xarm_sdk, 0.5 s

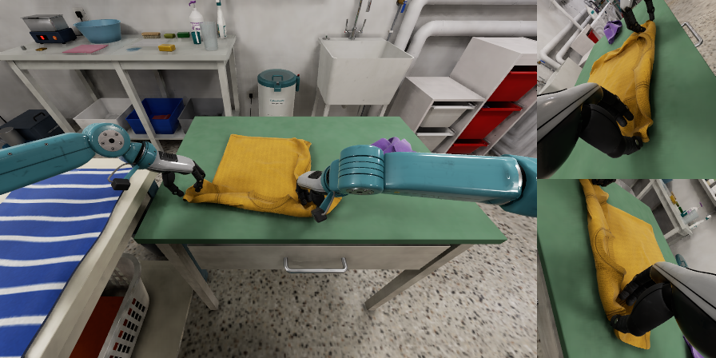R 506 -111 852, 0 -14 -99, 86 50 -7, 29, tips 15 25 124, 21 69 125, 4 69 126. L 562 223 850, 1 0 -100, -47 88 -1, 29, tips 15 -24 124, 21 -69 125, 4 -69 125. Base. Head 0 46. Camera 183 0 1282, 70 0 -72, 0 -100 0
right.set_servo_cartesian([505.7, -110.5, 851.9, -175.9, 7.2, 120.6])
right.set_gripper_position(258)
right.move_thumb(14.8, 24.7, 124.3)
right.move_index(20.9, 68.7, 125.4)
right.move_middle(3.9, 69.0, 125.8)
left.set_servo_cartesian([561.9, 223.5, 850.1, -179.6, 0.6, -151.7])
left.set_gripper_position(261)
left.move_thumb(14.9, -24.4, 124.1)
left.move_index(21.1, -69.0, 125.0)
left.move_middle(4.2, -68.7, 125.1)
base.move(0.0, 0.0, 0.0)
head.move(0.0, 45.7)

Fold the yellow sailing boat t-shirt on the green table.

right.set_servo_cartesian([491.8, -113.5, 850.9, -178.0, 3.8, 115.7])
right.set_gripper_position(253)
right.move_thumb(14.8, 25.0, 124.3)
right.move_index(20.9, 68.1, 125.3)
right.move_middle(3.9, 68.9, 125.8)
left.set_servo_cartesian([552.6, 234.1, 848.8, -179.6, 0.6, -148.9])
left.set_gripper_position(249)
left.move_thumb(14.9, -24.9, 124.0)
left.move_index(21.1, -68.6, 125.1)
left.move_middle(4.5, -69.0, 124.6)
base.move(-0.2, -0.1, 0.0)
